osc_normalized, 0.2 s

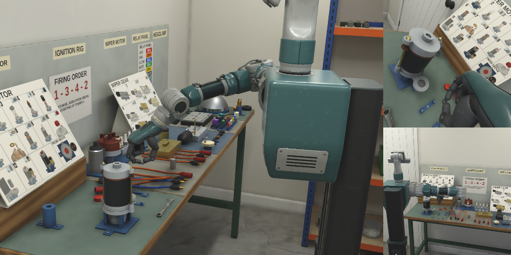R 464 -286 139, 0 0 -100, 94 34 0, 0, tips 18 35 106, 19 55 108, 7 44 63, -10 43 56, -22 42 51. Base. Camera 158 1017 656, 11 -95 -28, -99 -13 4

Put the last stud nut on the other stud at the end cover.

[-0.001, 0.051, 0.193, 0.001, -0.002, 0.154, 0.99, 0.000, 0.000, 0.000, 0.000, 0.000, 0.000, 0.000, 0.000, 0.000, 0.000, 0.000, 0.000, 0.000, 0.000, 0.000, 0.000, 0.000, 0.000]
